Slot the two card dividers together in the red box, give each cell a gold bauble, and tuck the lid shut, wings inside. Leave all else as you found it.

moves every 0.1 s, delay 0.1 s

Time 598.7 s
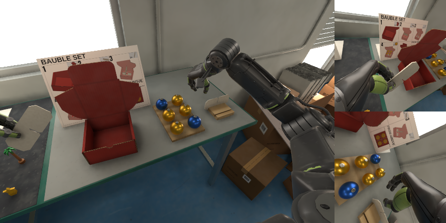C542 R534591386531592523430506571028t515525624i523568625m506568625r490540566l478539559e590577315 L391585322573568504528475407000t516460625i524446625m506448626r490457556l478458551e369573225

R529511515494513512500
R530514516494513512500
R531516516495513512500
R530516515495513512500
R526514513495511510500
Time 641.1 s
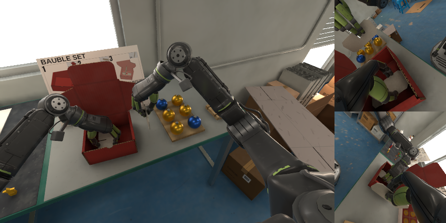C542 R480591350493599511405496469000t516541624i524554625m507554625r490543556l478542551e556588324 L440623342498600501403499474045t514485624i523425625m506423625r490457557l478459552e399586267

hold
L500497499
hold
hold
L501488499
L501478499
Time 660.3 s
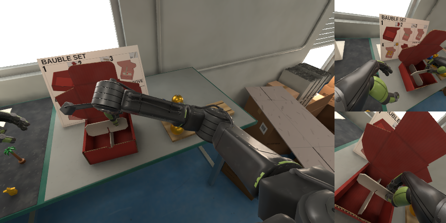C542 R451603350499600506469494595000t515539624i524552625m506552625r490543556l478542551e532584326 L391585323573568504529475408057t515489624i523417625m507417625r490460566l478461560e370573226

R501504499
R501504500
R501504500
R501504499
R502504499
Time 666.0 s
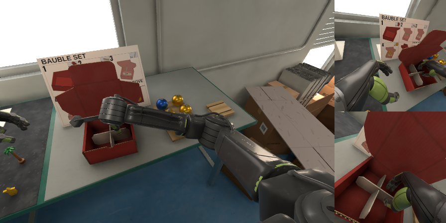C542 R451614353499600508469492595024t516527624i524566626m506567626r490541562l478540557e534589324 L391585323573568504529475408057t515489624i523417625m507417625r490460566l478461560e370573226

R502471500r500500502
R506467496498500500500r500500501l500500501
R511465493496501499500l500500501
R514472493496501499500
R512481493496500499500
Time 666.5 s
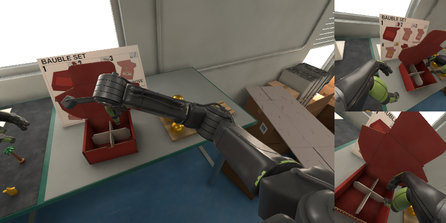C542 R453598351499600504470496595024t516527624i524566626m506567626r490540566l478539559e532582326 L391585323573568504529475408057t515489624i523417625m507417625r490460566l478461560e370573226

R508490496
R503496498
hold
hold
R502499500
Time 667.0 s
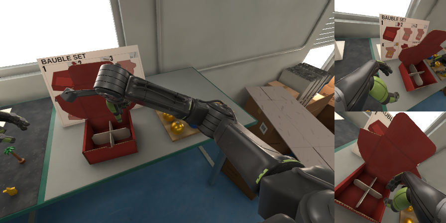C542 R456595350500600501469499595024t516527624i524566626m506567626r490540566l478539559e533581327 L391585323573568504529475408057t515489624i523417625m507417625r490460566l478461560e370573226

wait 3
Rt499499501i500502501m500499499
Rt499491502i499512502m499492494
Rt499477502i497525501m499479476
Rt500467499i494532498m500478460
Rt500470497i493527496m501487460
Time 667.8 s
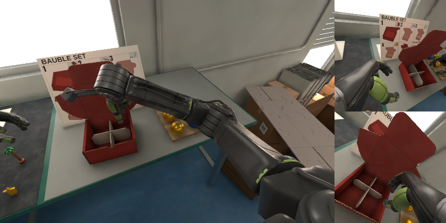C542 R456595350500600502469499595034t514518626i523579628m505556617r490540566l478539559e533581327 L391585323573568504529475408057t515489624i523417625m507417625r490460566l478461560e370573226

Rt501481497m501497477
Ri497506498m500499491
Rm500500495
hold
hold
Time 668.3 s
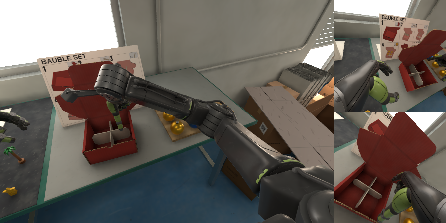C542 R456595350500600502469499595071t515488623i515606624m506543577r490540566l478539559e533581327 L391585323573568504529475408057t515489624i523417625m507417625r490460566l478461560e370573226

R506499502t500511501i500488502
R511499504500501500500t500516501i500482498
R516500507t500515499i500484496
R520501509t500511493i500486486
R524501512t500512485i501488485
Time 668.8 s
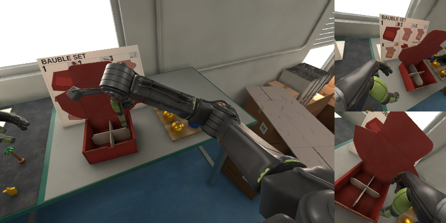C542 R460595352500600502470499595048t515502624i515588622m506543574r490540566l478539559e536581328 L391585323573568504529475408057t515489624i523417625m507417625r490460566l478461560e370573226

R526500513t500510485i501489489
R527501513t501511489i501490495
R527501513t501512495i501494499e526499500
R527501514i501495500
R527502514i501495500
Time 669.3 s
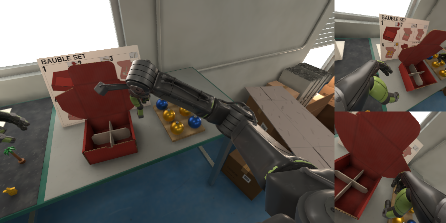C542 R473596359500600502470499595022t516520607i517571608m506543574r490540566l478539559e549582328 L391585323573568504529475408057t515489624i523417625m507417625r490460566l478461560e369573226

R527503515t500497500i500499500
R526504517t500498499i500497498m500500498r500500499l501500499
R524505518t500501500i500499500m500501500r500500501l501500500
R523506518
R522507519t501504500m500500501r500500501l500500501
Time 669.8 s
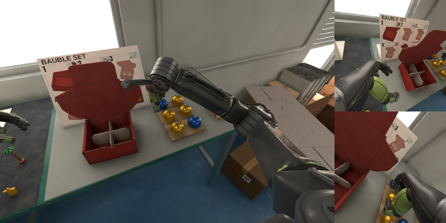C542 R487599367500600501470499595016t517523606i517567607m506543573r490540565l479539559e562583326 L391585323573568504529475408057t515489624i523417625m507417625r490460566l478461560e369573226

R521508520t500502499i500497499r500500499
R519509520t501504498i501494498m500500497r500500497l500500498
R518510519500501500500t500501500i500499500m501500500r500500499l500500499
R515512514i500502501m500500501r500500501l500500501
R511515508500500500500l500500501
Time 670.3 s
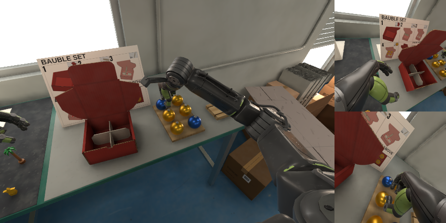C542 R497604378500600501471499596010t517529605i518563607m506544572r490540564l479539558e569583323 L391585323573569504529475408057t515489624i523417625m507417625r490460566l478461560e369573226

R507514503
R504510500
R502505500
hold
hold
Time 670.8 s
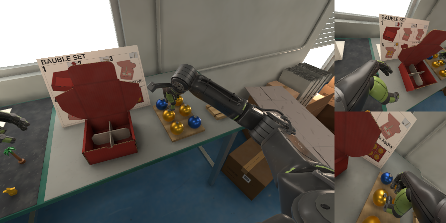C542 R500610381500600501470499596012t517528606i518566608m506543574r490540566l479539560e572586321 L391585323573569504529475408057t515489624i523417625m507417625r490460566l478461560e369573226

R501499499
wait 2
R501507499499499500500
R502514499e504502498
R502516499
R502513499500500501500
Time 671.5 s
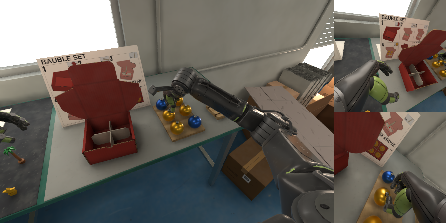C542 R501614381500600500470500595012t517528606i518566608m506543574r490540566l479539560e573586321 L391585323573569504529475408057t515489624i523417625m507417625r490460566l478461560e369573226

R501508499
hold
R500500499
hold
hold
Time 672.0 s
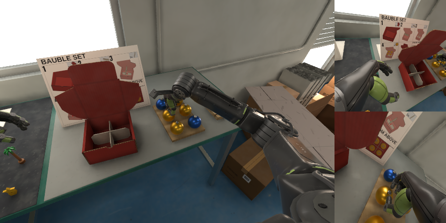C542 R501617381500600500470500595012t517528606i518566608m506543574r490540566l479539560e574587320 L391585323573569504529475408057t515489624i523417625m507417625r490460566l478461560e369573226

hold
Rt500505500i500495500
hold
Ri500495500
Ri501495500
Ri501495500
Rt500498500i500495500
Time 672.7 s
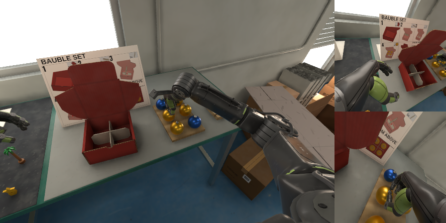C542 R501617381500600500470500595004t517533606i518561608m506543574r490540566l479539560e574587320 L391585323573569504529475408057t515489624i523417625m507417625r490460566l478461560e369573226

Rt500496500i500495500
Rt501501499i500499499m500500499r500500499
Rt501505498i501498498m500500497r500500497l500500497
Rl501500497
Rt500505499i500497499m500500497r500500497
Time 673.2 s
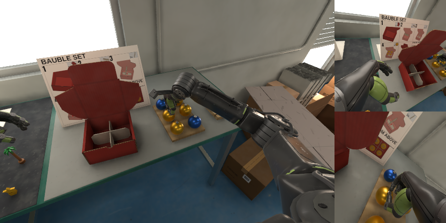C542 R501617381500600500470500595003t518532606i519557607m506543573r490540565l479539559e574587320 L391585323573569504529475408057t515489624i523417625m507417625r490460566l478461560e369573226

Rt500503499i500497499m500500497r500500497l501501498
R501494500t500501500i500498500m500500497l500500498
R501486500m500500497r500501498l500501498
R500473500
R500459500
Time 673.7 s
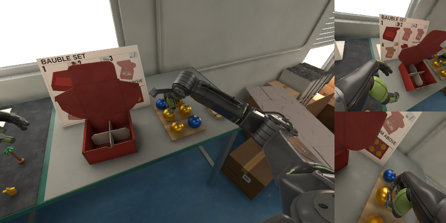C542 R501615381500600500470500595002t518534606i518558608m506544568r490540561l479540555e574586320 L391585323573569504529475408057t515489624i523417625m507417625r490460566l478461560e369573226

R496455495500503500500
R489461488500508501500
R482474482500513502500
R477488478500517502500
R472497476500518502500
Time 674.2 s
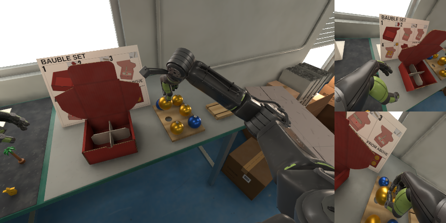C542 R496596376498600500481499598002t518534606i518558608m506543567r490541560l479540554e567580325 L391585323573569504529475408057t515489624i523417625m507417625r490460566l478461560e369573226

R468500476500518502500
R462499478500518503500t500502499i501496498e455501504
R455499480500518503500t500503499i501495498r499501499e447498502
R451499482500516502500i501495497m500501499r499501498l500500499e442495499
R449499484500515502500t500504498m500501498l500501498e444486498
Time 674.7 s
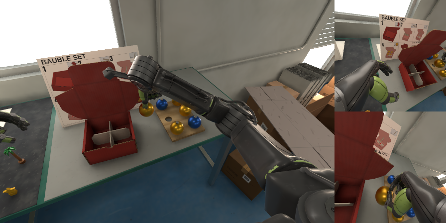C542 R476596365493600502515499599001t518534606i519557608m506543567r490541560l479540554e544582328 L391585323573569504529475408057t515489624i523417625m507417625r490460566l478461560e369573226

R449499486500514502500r500501498e448476497
R449499486500513502500m500500498e448473493
R450498486500513502500e448471488
R450499486501513502500e447470482
R458501488501512502500e454472480
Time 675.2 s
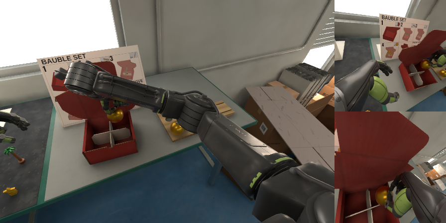C542 R448596357491600503541501591001t517534606i519557608m506544565r490542558l478541553e515570325 L391585323573569504529475408057t515489624i523417625m507417625r490460566l478461560e370573226

R471505491500508502500e468482483
R485506496500504502500e482489490
R496504499e493496496
R501500500e498498499
Re499497500
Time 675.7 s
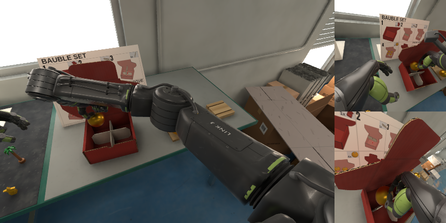C542 R433598354489599506553501585001t517534606i519557608m506544565r490542558l478541553e501561318 L392585323573568504529475408057t515489624i523417625m507417625r490460566l478461560e370573227

hold
hold
hold
hold
R502499500500501500500
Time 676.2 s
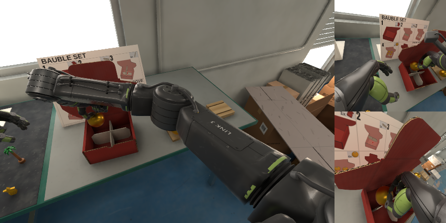C542 R433598354489599505552501585001t517534606i519557608m506544565r490542558l478541553e501560318 L391584323573568504529475408057t515489624i523417625m507417625r490460566l478461560e370573227

hold
R502498499
hold
R502499500
hold
R502501500
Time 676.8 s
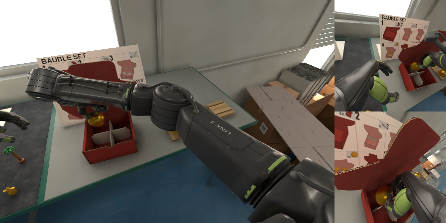C542 R433598354489599505553501585001t517534606i519557608m506544565r490542558l478541553e501560318 L391584323573568504529475408057t515489624i523417625m507417625r490460566l478461560e370573227

R500509502
R499518505501500501500e500501499
R500525503e500500500
R502528501e500506499
R502528500
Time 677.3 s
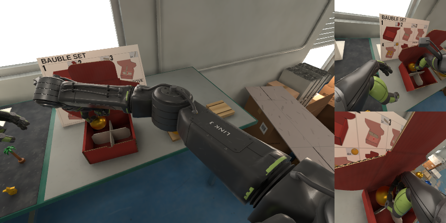C542 R433605356489599506553501585001t517534606i519557608m506544565r490542558l478541553e501561318 L391585323573568504529475408057t515489624i523417625m507417625r490460566l478461560e370573227

R502526499
R501518499
R501511499
R501505499
hold
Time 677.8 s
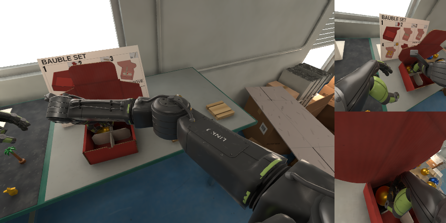C542 R433618356488599506553501585001t517534606i519557608m506544565r490542558l478541553e501567317 L392585323573568504529475408057t515489624i523417625m507417625r490460566l478461560e370573226

hold
Rt501503499i501496498
R501497499t500501500i500499500
Rt500499500i500501500
Rt500496501i500503500
Rt500496500i500503499
